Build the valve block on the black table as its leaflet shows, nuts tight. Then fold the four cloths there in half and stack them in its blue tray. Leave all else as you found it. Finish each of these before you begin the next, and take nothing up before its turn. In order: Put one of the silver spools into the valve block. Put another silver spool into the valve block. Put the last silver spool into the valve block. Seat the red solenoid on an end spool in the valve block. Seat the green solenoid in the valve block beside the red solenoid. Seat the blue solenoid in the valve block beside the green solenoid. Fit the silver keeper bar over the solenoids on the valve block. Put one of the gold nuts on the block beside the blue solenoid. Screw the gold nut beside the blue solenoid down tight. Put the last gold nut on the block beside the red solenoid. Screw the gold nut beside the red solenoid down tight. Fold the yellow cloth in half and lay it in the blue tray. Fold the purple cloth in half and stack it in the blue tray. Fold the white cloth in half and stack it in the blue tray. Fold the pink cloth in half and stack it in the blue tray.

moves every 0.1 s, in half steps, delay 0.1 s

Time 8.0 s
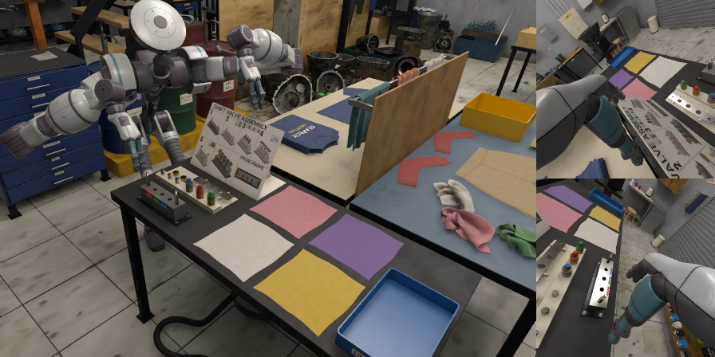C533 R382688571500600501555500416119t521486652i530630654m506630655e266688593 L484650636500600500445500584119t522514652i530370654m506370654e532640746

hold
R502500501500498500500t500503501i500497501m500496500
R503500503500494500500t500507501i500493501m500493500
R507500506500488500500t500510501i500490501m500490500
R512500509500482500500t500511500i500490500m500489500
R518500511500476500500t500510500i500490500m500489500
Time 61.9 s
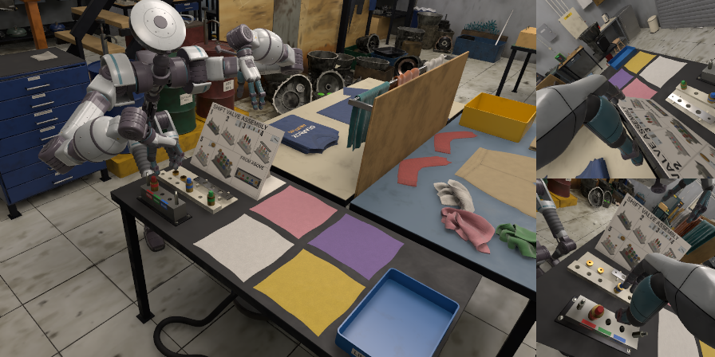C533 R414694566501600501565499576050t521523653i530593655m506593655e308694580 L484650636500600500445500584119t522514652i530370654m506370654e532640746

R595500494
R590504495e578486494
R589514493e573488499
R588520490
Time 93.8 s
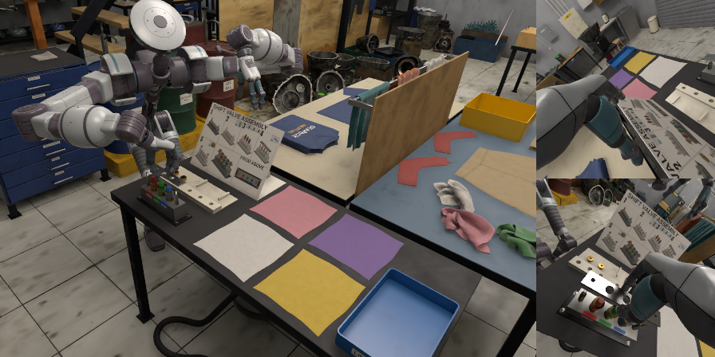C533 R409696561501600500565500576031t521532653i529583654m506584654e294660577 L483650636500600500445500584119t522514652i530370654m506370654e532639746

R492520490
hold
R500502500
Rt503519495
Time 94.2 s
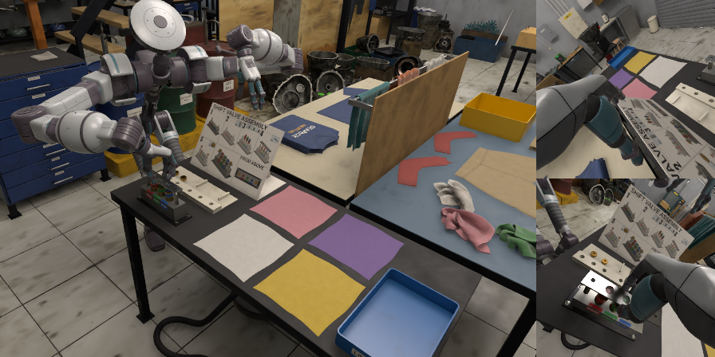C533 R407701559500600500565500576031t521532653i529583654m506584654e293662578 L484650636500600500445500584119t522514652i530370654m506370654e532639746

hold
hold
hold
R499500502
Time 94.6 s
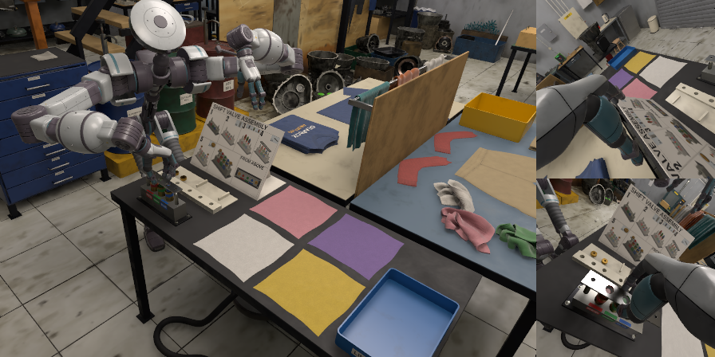C533 R407701559500600500565500576031t522532653i529583655m506584654e293662578 L484650636500600500445500584119t522514652i530370654m506370654e532639746

hold
R499502502
R500504500
R500506500
R500506500
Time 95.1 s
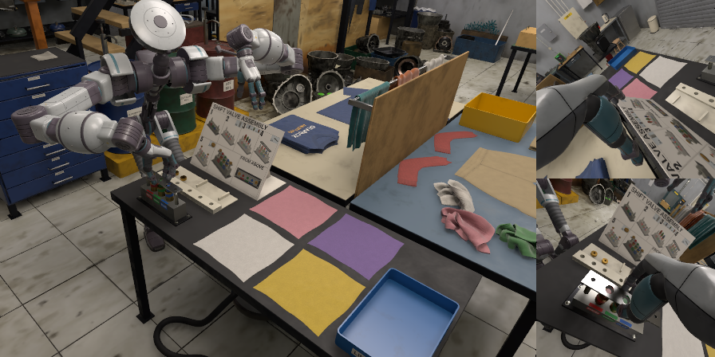C533 R407702559500600500565500576031t522532653i529583655m506584654e293663578 L484650636500600500445500584119t522514652i530370654m506370654e532639746

R500506500
R500504500
R500504500
R499506502
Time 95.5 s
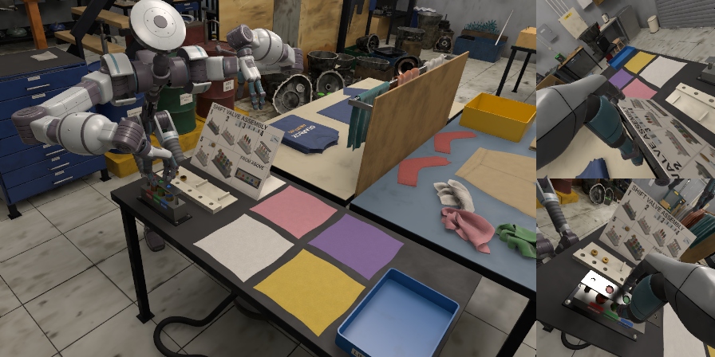C533 R407703559500600500565500576031t522532653i529583655m506584654e292663578 L484650636500600500445500584119t522514652i530370654m506370654e532639746

R499508502
R500508500
R500506500
R500506500e496496501
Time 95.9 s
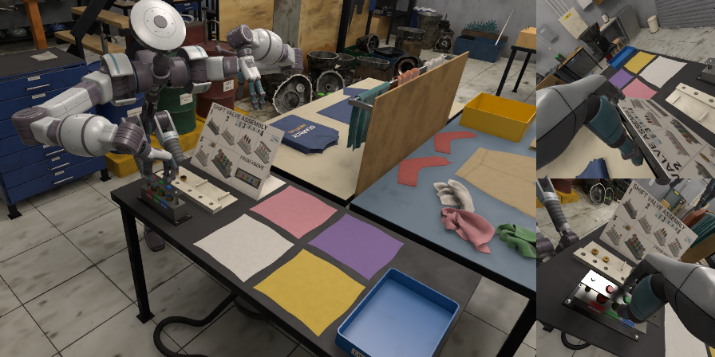C533 R407705559500600500565500576031t522532653i529583655m506584654e292664578 L484650636500600500445500584119t522514652i530370654m506370654e532639746

R500506500
R500506500
R500506500
R500508500
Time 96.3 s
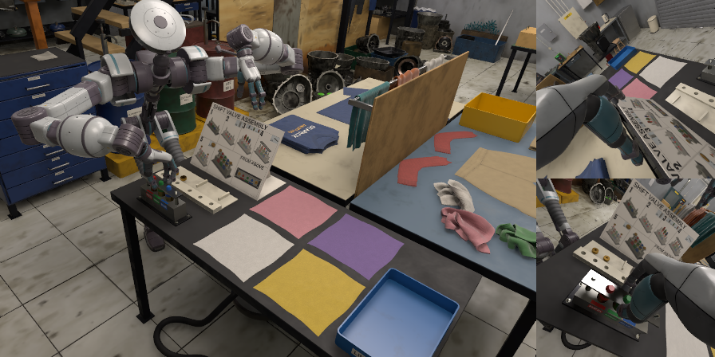C533 R407706559500600500565500576031t522532653i529583654m506584654e292664578 L484650636500600500445500584119t522514652i530370654m506370654e532640746

R500498500
Rt501519495
hold
hold
hold
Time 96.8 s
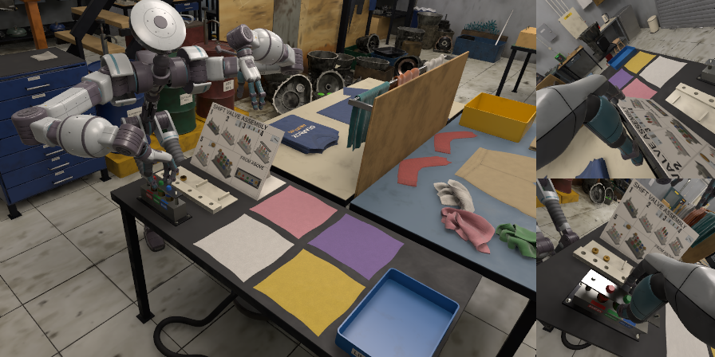C533 R407706559500600500565500576031t521532653i529583655m506584654e292664578 L484650636500600500445500584119t522514652i530370654m506370654e532640746

hold
R500500500t501511497i500492498m500497499
Rt500501500i500499500m500499500
Rt500499500i500501500m500501500
hold
Rt500499500i500501500m500501500
Ri500501500m500501500
Rt500496500i500504500m500505500
Rt500492500i500509500m500508500
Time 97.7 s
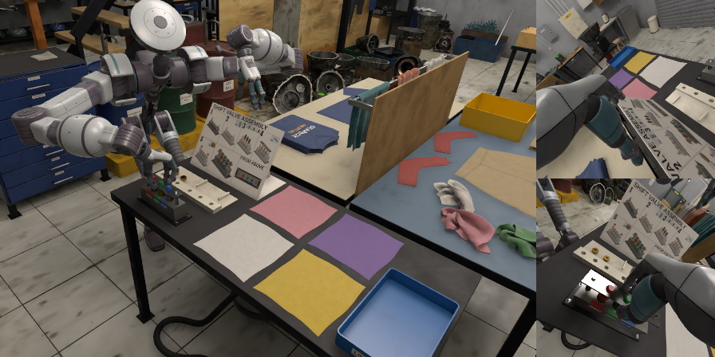C533 R407706559500600500565500576035t521530653i529585655m505586654e292664578 L484650636500600500445500584119t522514652i530370654m506370654e532640746

Rt500490500i500510500m500510500
Rt500493500m500506500
hold
hold
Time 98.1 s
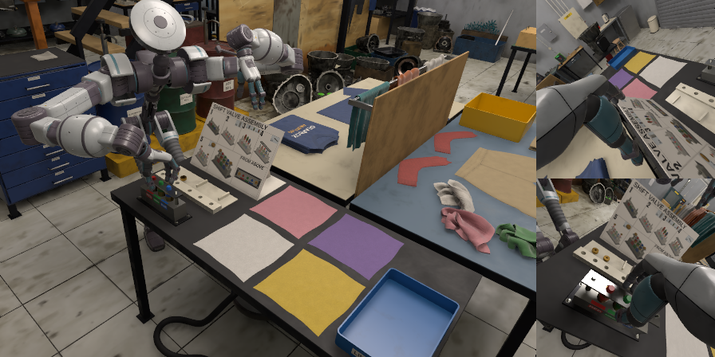C533 R407706559500600500565500576054t521521653i529596655m505595654e292664578 L484650636500600500445500584119t522514652i530370654m506370654e532640746

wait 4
R500490500
R500478500
R500458500
R501448502500502500500
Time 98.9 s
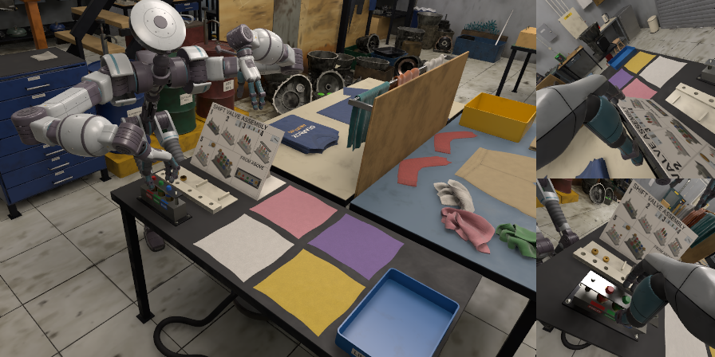C533 R407704559500600500565500576056t521520653i530596655m505596654e292663578 L484650636500600500445500584119t522514652i530370654m506370654e532640746

R502456507500510500500
R507472514500518500500e484484504
R510484532502526501500e478486506
R516488548502530501500e471488509
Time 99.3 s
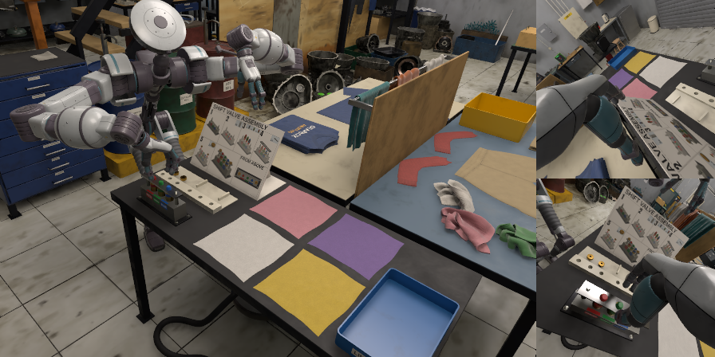C533 R408696560500600500569500572056t521520653i529596655m505596654e291660578 L484650636500600500445500584119t522514652i530370654m506370654e532640746

R519494561500532500500
R521496568501532498500
R519496567501530498500
R517498560501530498500
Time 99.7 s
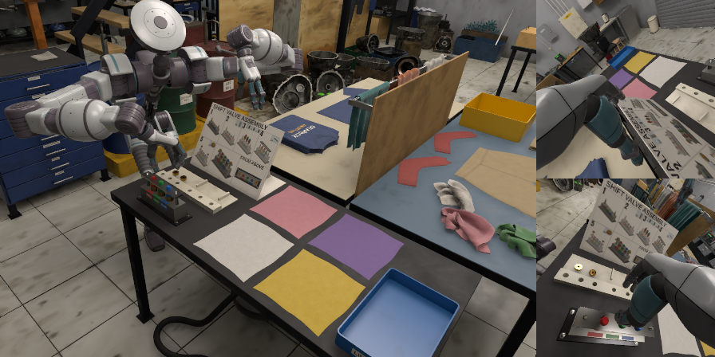C533 R412694572499600500583501555056t521520653i529596655m505596654e286658579 L484650636500600500445500584119t522514652i530370654m506370654e532640746

R513502553501530498500
R509504550501532498500e475490510
R508508548501532498500e475488510
R508510548501530498500
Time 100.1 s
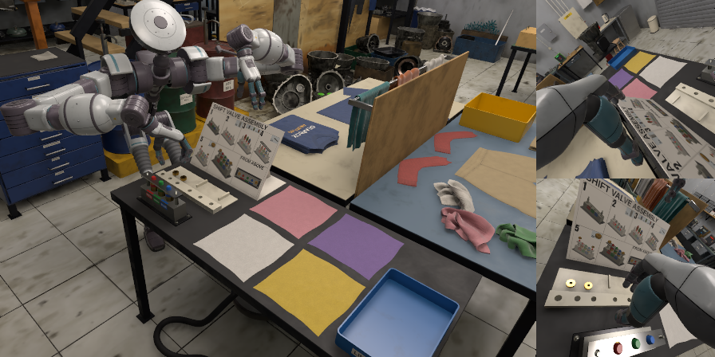C533 R415694583499600500593501536056t521520653i529596655m505596654e282657581 L484650636500600500445500584119t522514652i530370654m506370654e532640746

R508516546501530498500
R506518545501530498500
R507520543500532500500
R505524543500532500500
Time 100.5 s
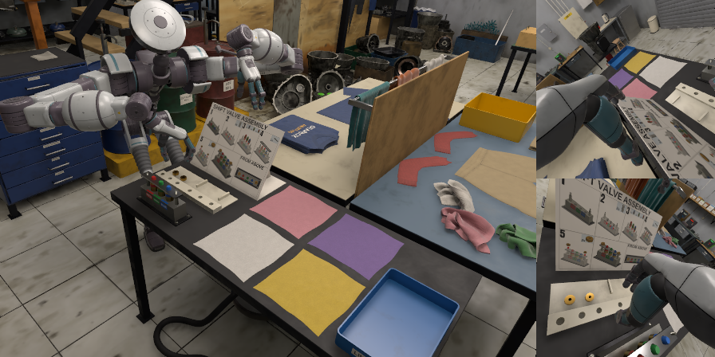C533 R417697592500600500599500515056t521520653i529596655m505596654e279656582 L484650636500600500445500584119t522514652i530370654m506370654e532640746

R505528543500530500500
R504532540500530500500e501498498
R502534540500530500500
R500534537500530500500
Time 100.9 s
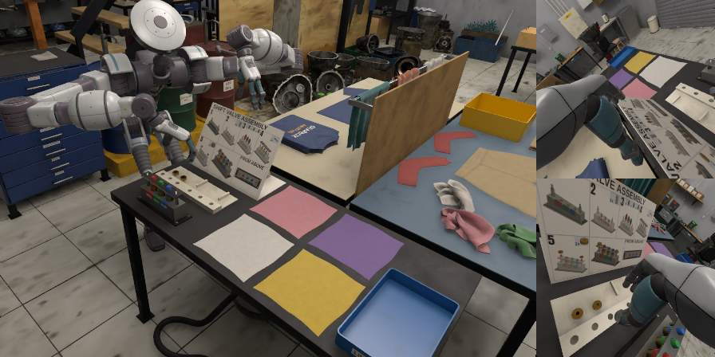C533 R418703601500600500600501493056t521520653i529596655m505596654e280656582 L484650636500600500445500584119t522514652i530370654m506370654e532640746

R499534535501528498500
R500530529501524498500
R499524520500518500500
R499514512498510499500
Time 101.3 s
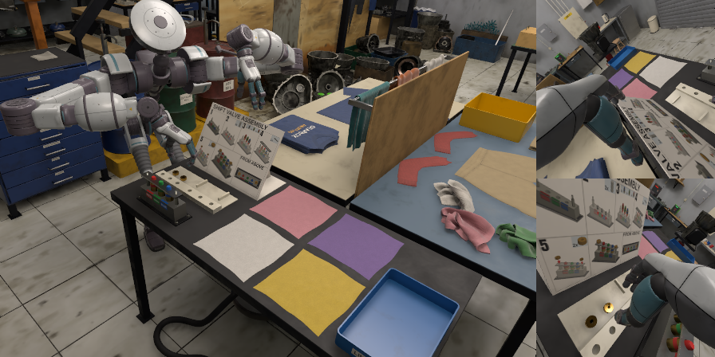C533 R418709608500600501596500473056t521520653i529596655m505596654e282658581 L484650636500600500445500584119t522514652i530370654m506370654e532640746

R500506506498506499500
hold
hold
hold
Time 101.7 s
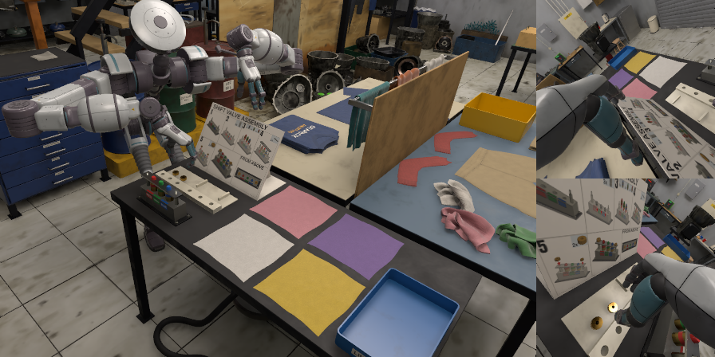C533 R418711609500600500595500468056t521520653i529596655m505596654e283659581 L484650636500600500445500584119t522514652i530370654m506370654e532640746

hold
Rt500496501i499505501m501495498
Rt500486502i497516502m501476485
Rt500476500i494522500m502466466
Rt501476499i494526497m502467450
Rt500480497i495518496m503484457
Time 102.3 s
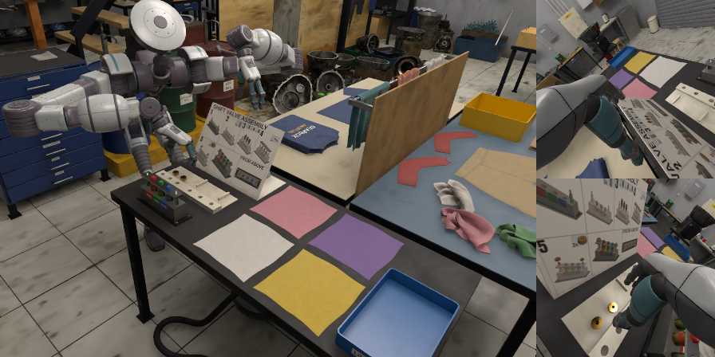C533 R418711609500600500595500468065t521506655i526612657m506571637e283659581 L484650636500600500445500584119t522514652i530370654m506370654e532640746

Rm501497478
Rm500498492
Rm500499496
Rt500501501i500498501
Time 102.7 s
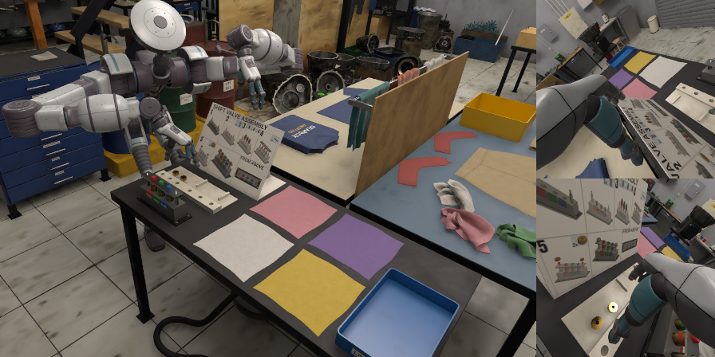C533 R418711609500600500595500468085t521487652i522628653m509556596e283659581 L484650636500600500445500584119t522514652i530370654m506370654e532640746

R499498498500498500500t500505501i500495501m500500498
R497494495500494500500
R494486490500490500500t501507501i500496500
R492478485500486500500i500494500
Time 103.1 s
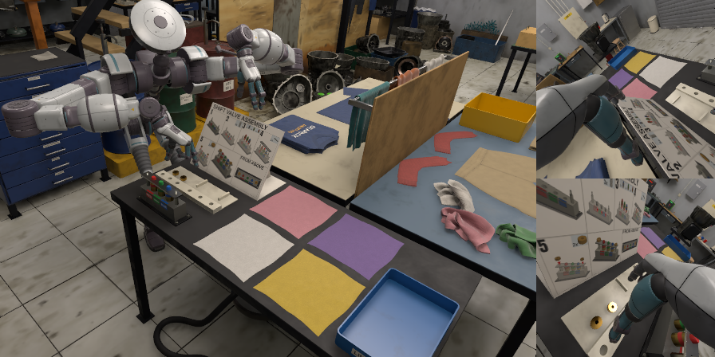C533 R417711609500600500595500470079t521490652i522623654m509555593e282658581 L484650636500600500445500584119t522514652i530370654m506370654e532640746

R490472483500482500500i500494500
R489470480500478500500i500494500
R489470478502476501500i500494500e481484509
R487472478502478501500t499500499i499494500e481486509
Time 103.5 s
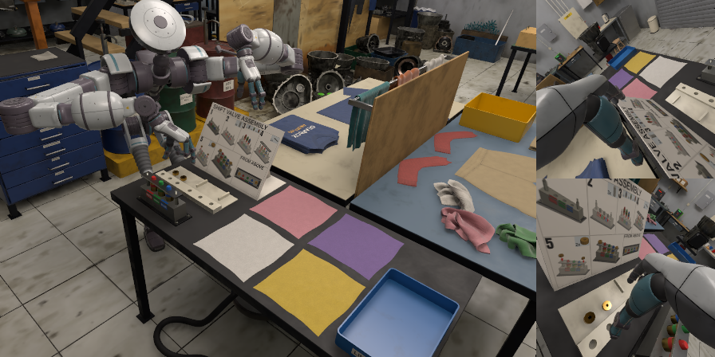C533 R416706606500600500598499482070t522495654i522616654m509555593e278657583 L484650636500600500445500584119t522514652i530370654m506370654e532640746

R488472476500478500500t499494499i500494500e485490508
R487474478500478500500i500494500e488494507
R487476478500478500500i500494500e486494507
R488478476502478501500i500494500
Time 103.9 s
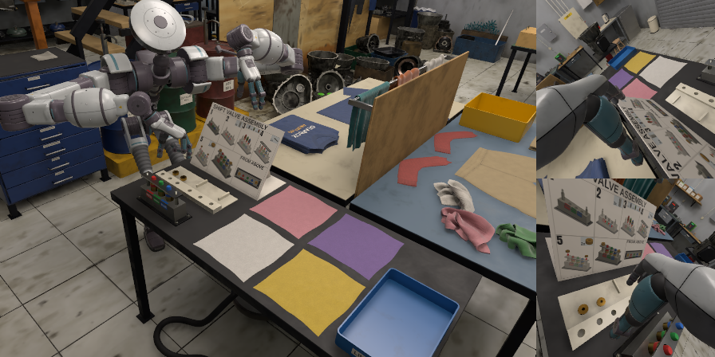C533 R413700601500600500600500498070t521491653i521608654m509555593e274654584 L484650636500600500445500584119t522514652i530370654m506370654e532640746

R488480476500478500500i500494500
R488484476500478500500i500495500
R488486476499478502500i500495500
R486490475501478502500i500495500
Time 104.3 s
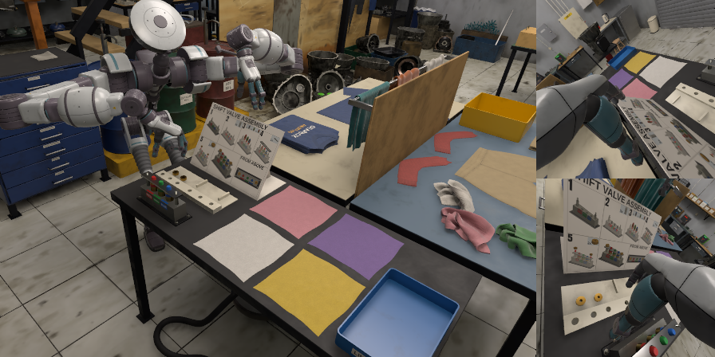C533 R411696597501600500599499513067t521490653i521601654m509555593e272654585 L484650636500600500445500584119t522514652i530370654m506370654e532639746

R488494476502478501500i500495500
R486496475500478500500i500495500
R486496474500478500500i500495500
R486498474499478502500i500496500
